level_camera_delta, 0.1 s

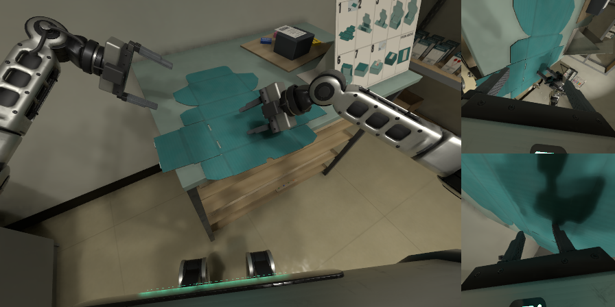R 49 352 372, -70 67 25, 33 62 -71, 55. L -184 270 411, 83 55 10, 52 -82 25, 110. Base. Head -6 54. Camera 389, 0 81 59, 100 0 0

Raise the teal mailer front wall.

R507484488501499502495 L500500500 B500500500
